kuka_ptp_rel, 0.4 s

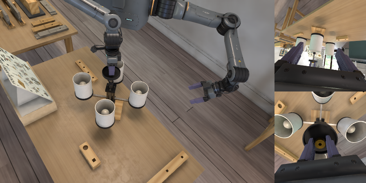R joints 118 3 -110 116 -61 17 92, 338 30 388, 0 0 -100, -94 -34 0, 34. L joints 106 93 -129 83 -72 53 -6, 312 499 310, 7 -78 -62, 100 9 0, 94. Torso joints 520. Base. Camera 1064 212 1145, -63 -2 -77, -18 98 12

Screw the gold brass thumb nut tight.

R: PTP_REL {A1 4.91, A2 -1.91, A3 -4.55, A4 0.71, A5 6.89, A6 1.86, A7 -45.79}
L: PTP_REL {A1 -0.04, A2 -0.06, A3 -0.06, A4 -0.05, A5 0.11, A6 0.04, A7 0.01}
L: GRIP(94.0)
